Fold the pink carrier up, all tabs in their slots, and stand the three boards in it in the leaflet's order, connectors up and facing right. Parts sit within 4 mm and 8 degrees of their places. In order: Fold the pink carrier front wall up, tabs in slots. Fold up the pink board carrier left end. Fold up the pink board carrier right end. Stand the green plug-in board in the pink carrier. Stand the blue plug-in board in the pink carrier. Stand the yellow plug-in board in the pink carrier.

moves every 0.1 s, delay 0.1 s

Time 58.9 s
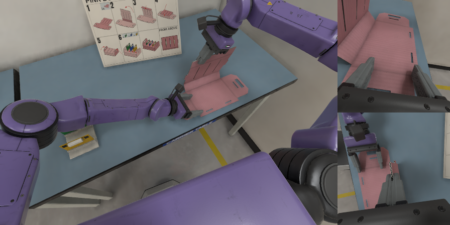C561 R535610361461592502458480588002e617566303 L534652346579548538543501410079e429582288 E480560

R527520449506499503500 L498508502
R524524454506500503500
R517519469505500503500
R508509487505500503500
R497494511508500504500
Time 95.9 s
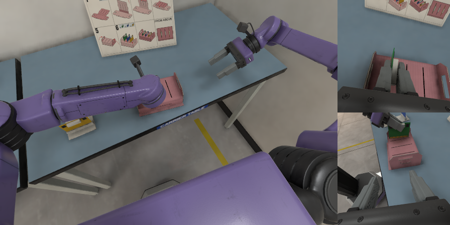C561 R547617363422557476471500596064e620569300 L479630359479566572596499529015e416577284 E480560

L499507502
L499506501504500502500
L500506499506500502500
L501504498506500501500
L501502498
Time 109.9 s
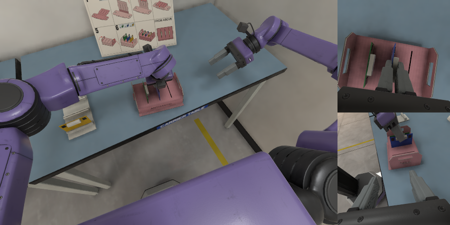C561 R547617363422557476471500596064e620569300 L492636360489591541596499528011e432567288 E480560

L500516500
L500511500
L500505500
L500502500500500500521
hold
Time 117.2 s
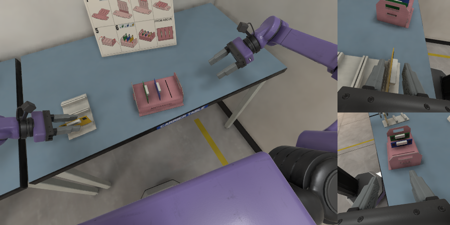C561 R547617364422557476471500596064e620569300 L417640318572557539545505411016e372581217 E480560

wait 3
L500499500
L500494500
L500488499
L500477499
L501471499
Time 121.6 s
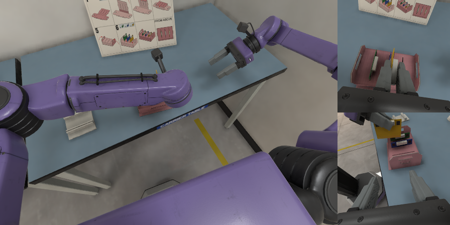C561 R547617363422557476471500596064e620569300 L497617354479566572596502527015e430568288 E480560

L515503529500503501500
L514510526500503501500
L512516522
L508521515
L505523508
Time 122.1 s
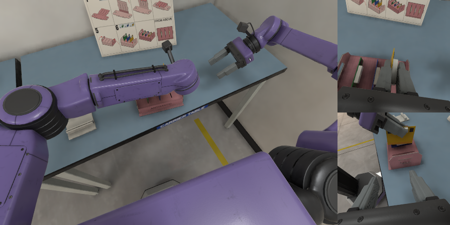C561 R547617363422557476471500596064e620569300 L502622365479566573597503525015e439573289 E480560

L502521503
L501517500
L500510499
hold
hold
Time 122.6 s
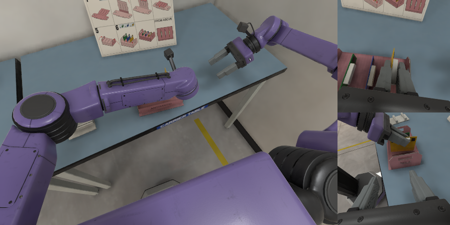C561 R547617363422557476471500596064e620569300 L503629366480565573597503524015e440577289 E480560

hold
L499503500499499500500
L499507501499499501500
L499508502
L499507503501500501500
L499508501503500501500
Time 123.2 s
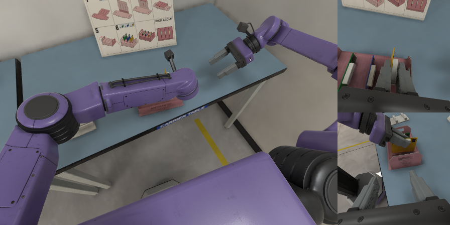C561 R547617364422557476471500596064e619569300 L503631367478565573597504525016e441578290 E480560

L500509500506500501500
L501506499505500501500
hold
hold
hold
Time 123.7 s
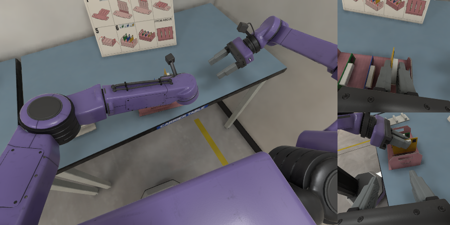C561 R547617364422557476471500596064e620569300 L503631367477561576597504525015e442579290 E480560

L500502499
L500498499
L500494499
L500491499
L500492499
hold
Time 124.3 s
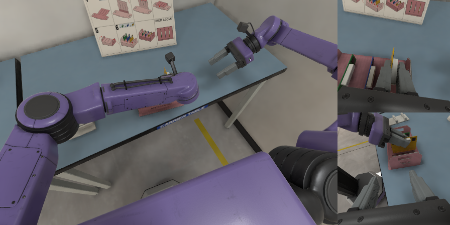C561 R547617363422557476471500596064e620569300 L503629366477561576597504525015e441577289 E480560

hold
hold
L500501500496499498500
L501504499492498497500
L501506499
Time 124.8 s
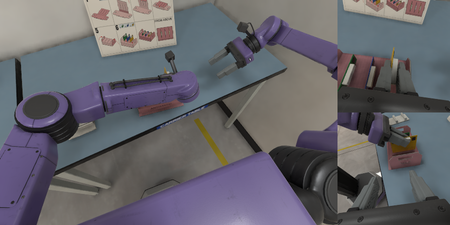C561 R547617363422557476471500596064e620569300 L503629366478564573596504526015e441577289 E480560

L501507500
L500507501
L499506502501500500500
L498508501503500501500
L499508500505500501500
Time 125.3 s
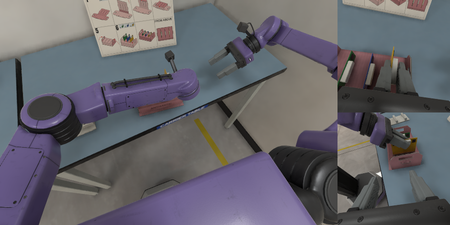C561 R547617364422557476471500596064e620569300 L503632367477565573596503527016e442579290 E480560

L500507499505500501500
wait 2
L499508499
hold
L499507499
L499504499
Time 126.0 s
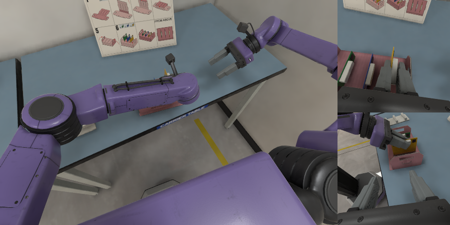C561 R547617364422557476471500596064e619569300 L503631367477561576596503527015e442579290 E480560

L499500499
L499496499
L499492499
L500492500
L500495500
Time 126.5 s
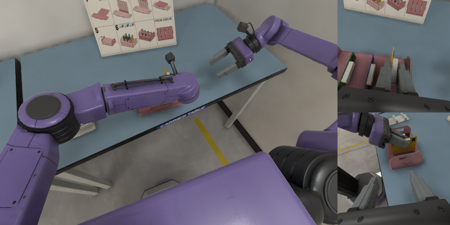C561 R547617363422557476471500596064e620569300 L503629366477562575596503527015e442577289 E480560

hold
hold
hold
L499505501496500499500
L499509502493500498500
L499510503493500498500
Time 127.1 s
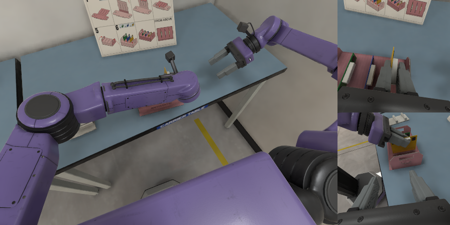C561 R547617364422557476471500596064e620569300 L503630366477563574596503527015e442578289 E480560

L500508503497500499500
L500508501502500500500
L500508499506500501500
hold
L499508498503501501500
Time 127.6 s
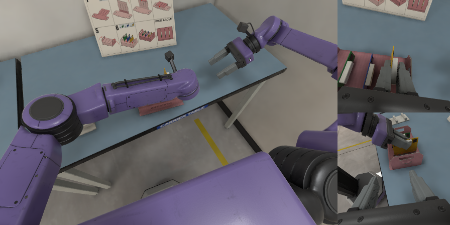C561 R547617364422557476471500596064e620569300 L503632368477563574596503527016e443579290 E480560

hold
hold
L500509499
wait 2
L500505499
L500501499
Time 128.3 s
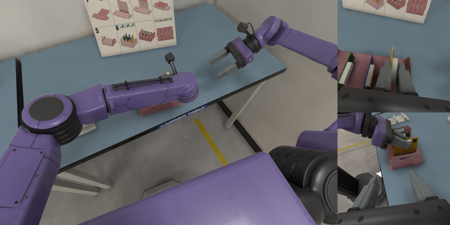C561 R547617364422557476471500596064e620569300 L503631368477562575596503527015e442579290 E480560

L500497499
L500493499
hold
hold
L500499499
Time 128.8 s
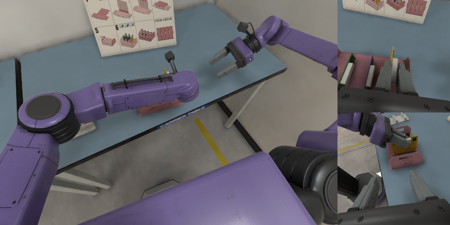C561 R547617364422557476471500596064e620569300 L503630367477562575596503526015e442578289 E480560

hold
hold
L500499500495499498500
L501498499490499495500
L501500499
L500503500495500498500
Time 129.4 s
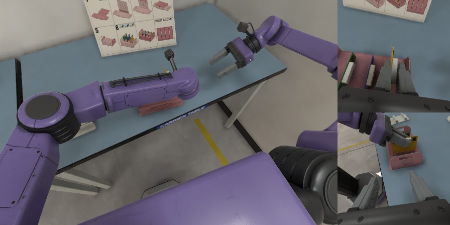C561 R547617364422557476471500596064e620569300 L503629367479568570596502527015e442578289 E480560

L500505500
L500506500
L499506501
L499507502501500500500
L499506501504500501500
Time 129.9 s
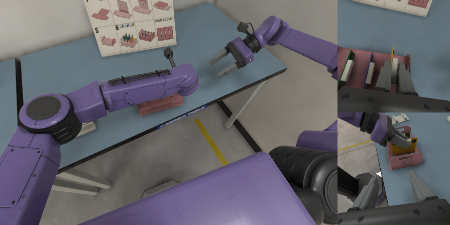C561 R547617364422557476471500596064e619569300 L503631367480570569596502527015e442579289 E480560

L500506499507500502500
hold
hold
L500500499
hold
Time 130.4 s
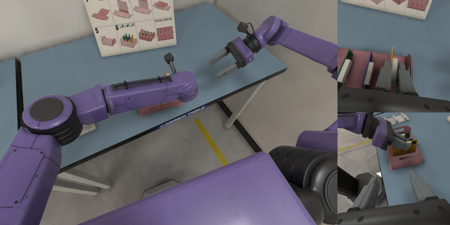C561 R547617364422557476471500596064e620569300 L503633367478565573596502527015e442580289 E480560

hold
L500505499502500501500
L501511498504500501500
L501517498
L500518499
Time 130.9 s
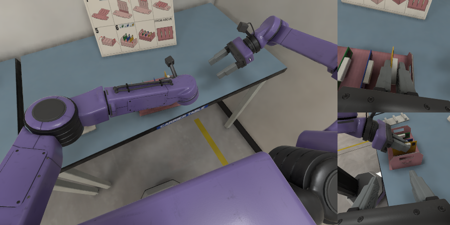C561 R547617363422557476471500596064e620569300 L504637366478562575596502527015e443582289 E480560

L499516500
L499511500
L500505500
L500502500500500500516
hold
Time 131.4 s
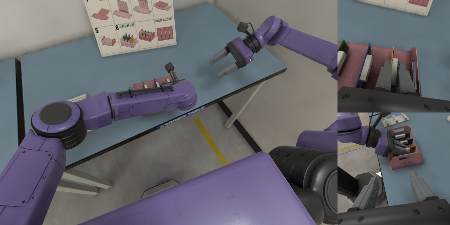C561 R547617363422557476471500596064e620569300 L504641366478562575596502527027e444584289 E480560

hold
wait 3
L500491498
L501481496
L501469495
L502462493
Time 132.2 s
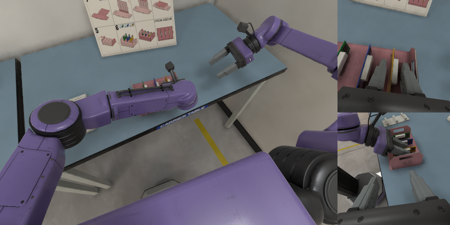C561 R547617363422557476471500596064e620569300 L504637365478562575596502527031e442581289 E480560

L502457491
L504456488500500500518
L506456479
L509458471500500500540
L510464466500499500527
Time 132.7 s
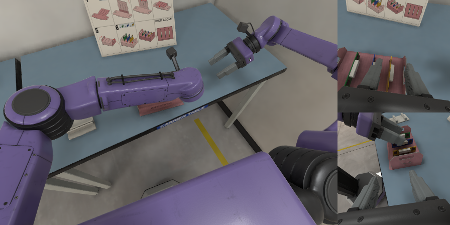C561 R547617363421557476471500596064e620569300 L506618359478562575596501527064e440568289 E480560

L510471466500499500520e501479498
L509479470
L508485475
L505492485
L502496493
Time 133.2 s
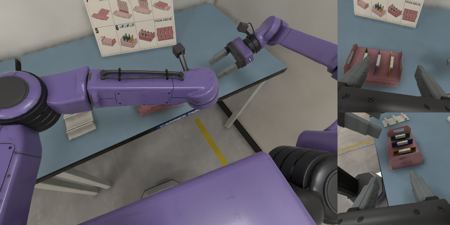C561 R547617363422557476471500596064e620569300 L510607346478562575596501527093e440561289 E480560

hold
hold
hold
hold
hold
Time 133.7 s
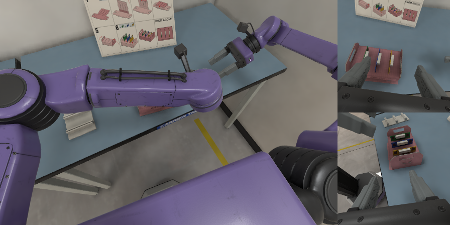C561 R547617363422557476471500596064e620569300 L510606345478562575596501527093e440560288 E480560

hold
hold
hold
hold
hold
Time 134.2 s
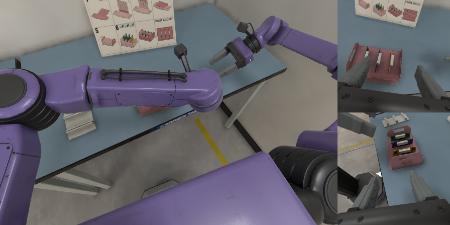C561 R547617363422557476471500596064e620569300 L510606345478562575596501527093e440560288 E480560

done
